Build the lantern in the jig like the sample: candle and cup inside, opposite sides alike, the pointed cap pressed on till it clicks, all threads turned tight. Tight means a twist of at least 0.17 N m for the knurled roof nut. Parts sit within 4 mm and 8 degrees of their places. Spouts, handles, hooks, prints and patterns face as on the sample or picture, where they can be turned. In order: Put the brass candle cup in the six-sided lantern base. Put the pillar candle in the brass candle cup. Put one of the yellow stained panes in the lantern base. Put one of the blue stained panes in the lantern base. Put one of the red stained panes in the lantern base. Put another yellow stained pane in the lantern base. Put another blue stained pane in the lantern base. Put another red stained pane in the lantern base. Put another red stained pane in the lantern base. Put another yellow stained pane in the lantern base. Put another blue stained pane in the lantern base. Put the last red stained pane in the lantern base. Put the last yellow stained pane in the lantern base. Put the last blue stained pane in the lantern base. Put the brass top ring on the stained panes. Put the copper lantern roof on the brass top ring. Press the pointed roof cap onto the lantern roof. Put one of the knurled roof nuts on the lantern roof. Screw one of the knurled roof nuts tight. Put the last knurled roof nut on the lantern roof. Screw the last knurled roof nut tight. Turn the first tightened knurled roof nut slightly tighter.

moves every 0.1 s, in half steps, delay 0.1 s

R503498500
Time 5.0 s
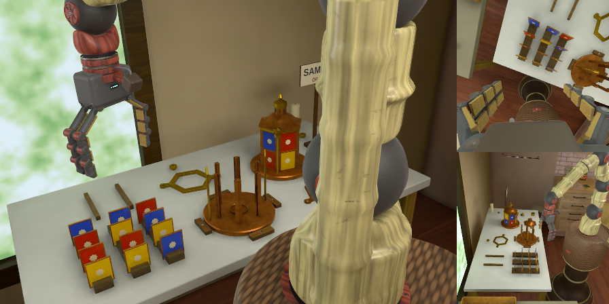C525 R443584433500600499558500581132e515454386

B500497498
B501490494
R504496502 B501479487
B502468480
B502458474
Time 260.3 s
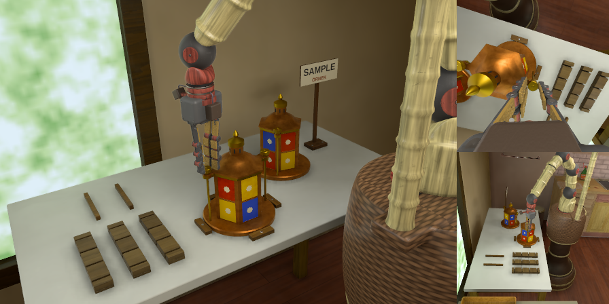C525 R482613483500600500444500417023e553470459

hold
hold
R504496499500500500493
R504496499500500500504
hold
hold
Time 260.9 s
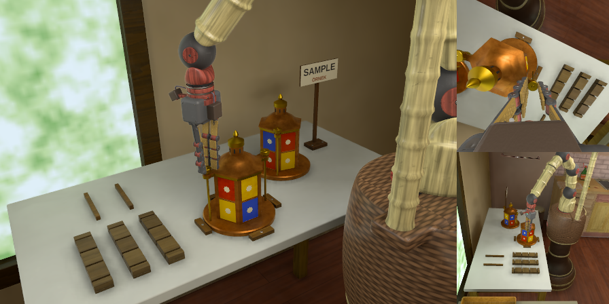C525 R482613483500600500444500417022e553470459

R503496500500546500500
R503496500500592500500
R503496500501616502500
R503496500501616502500
R503496500500616503500
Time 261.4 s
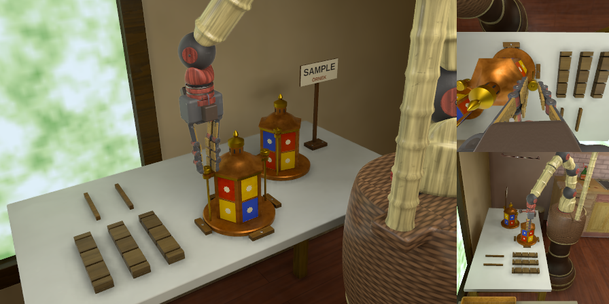C525 R482613483500600500407500464022e553470459

R503496500498616501500
R504496502498618501500
R504496502500618500500
R504496502500618500500
R506496501500616500500
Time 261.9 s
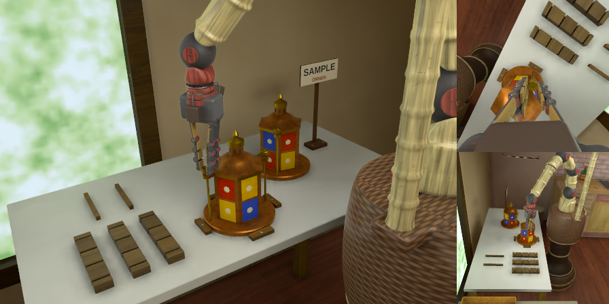C525 R481614483500600500421500561022e553470459

R506496501500618500500
R506496501500618500500
R506496501500618500500
R506496501500616500500
R506496501500616500500
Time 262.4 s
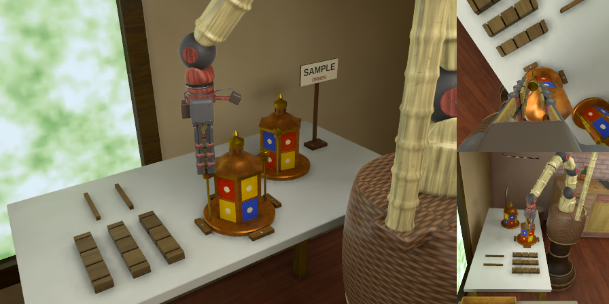C525 R481614483500600500511500599022e553470459

R507496500500618500500
R507496500500618500500
R507496500500618500500
R507496500500618500500
R506496498500618500500
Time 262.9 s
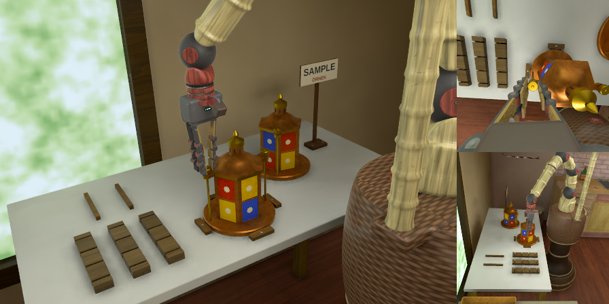C525 R481614483500600500591500541022e553470459

R506496498500616500500
R506496498500616500500
R506496498498618501500
R506496498498618501500
R505496496500618500500
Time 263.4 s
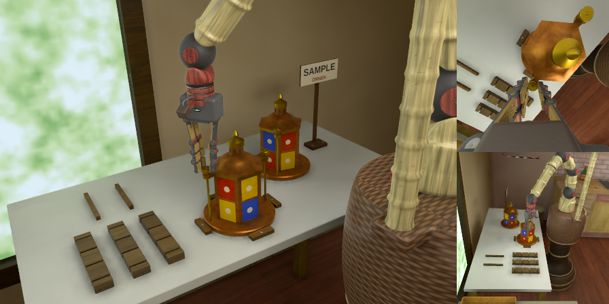C525 R482614483500600500582500443022e553470459

R503496498500616500510
R503496498500616500500
R503496498500610500500
R503496498500572500500
R503496498500530500500
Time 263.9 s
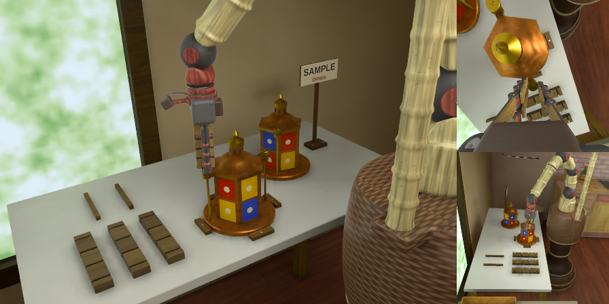C525 R482614483500600500499500400024e553470459

R503496500
hold
hold
hold
R502496499500456500500
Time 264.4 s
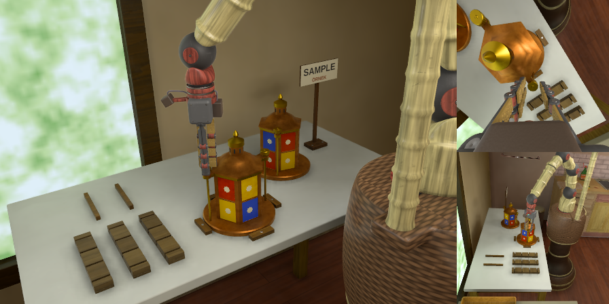C525 R482614483500600500493500400032e553470459

R503496498500414500500
R504496499500392500500
R504496499500390500500
R503496500500390500500
R503496500500390500500
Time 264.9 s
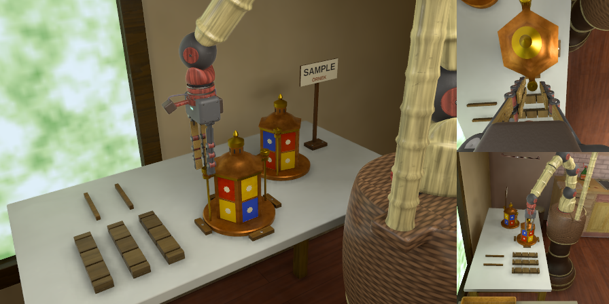C525 R482613483500600500564500423032e553470459

R503498500500390500500
R503496500500390500500
R504496499500390500500
R503496500500390500500
R503498500502390499500
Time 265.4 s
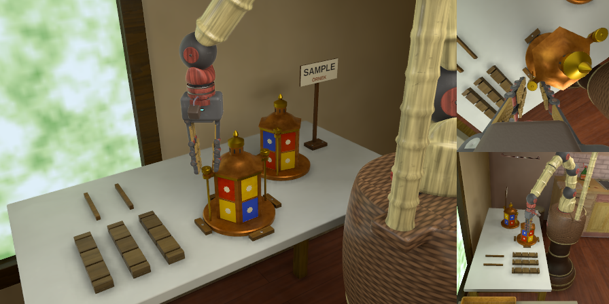C525 R482613483500600500600500509032e553470459

R502498499502390499500
R502496499500390500500
R503496500500390500480
R503496500500392500500
R502496499500398500500
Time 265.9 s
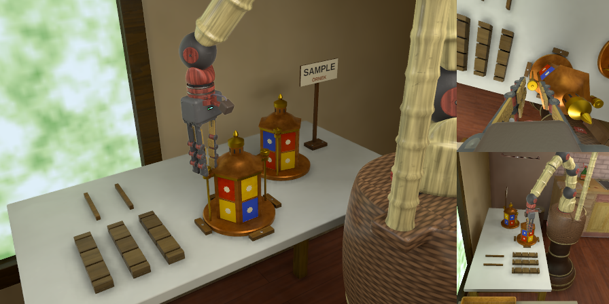C525 R482614484500600500549500587032e553470459

R502496499500432500500
hold
hold
hold
hold
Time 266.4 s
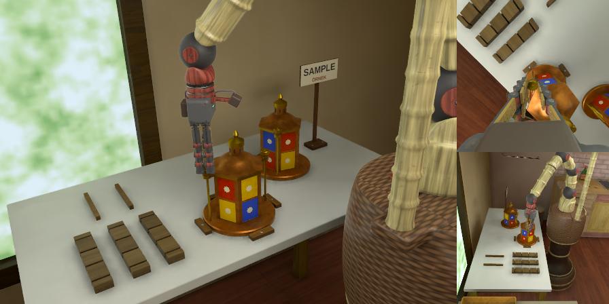C525 R482614483500600500512500599022e553470459

hold
R504496499500544500500
R504496499500588500500
R504496499500610500500
R504496499500606500500
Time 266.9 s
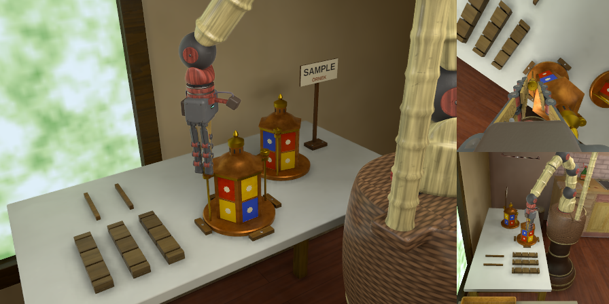C525 R482614483500600500557500582022e553470459

R504496499501588502500
R504496499501568502500
R504496499498554501500
R504496499498548501500
R504496499500538500500
